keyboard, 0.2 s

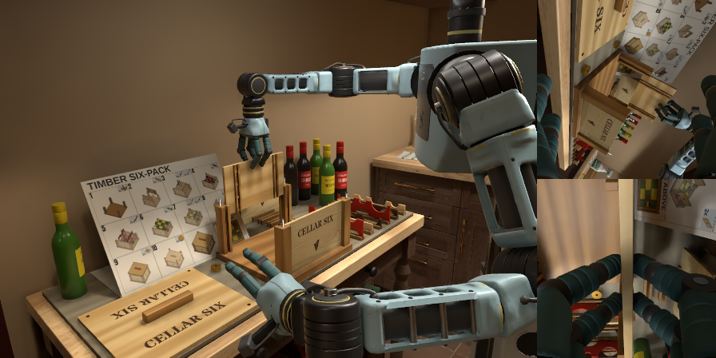R -48 264 1116, -1 100 2, -71 -2 70, 1, tips 19 -8 130, 19 9 131, -19 9 131, -19 -8 131. L -25 362 582, -41 32 86, -48 -87 9, 112, tips 19 66 131, 19 -66 131, -19 -66 131, -19 66 131. Base. Camera 533, -1 27 96, 100 3 0

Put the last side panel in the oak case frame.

R> f33 x1
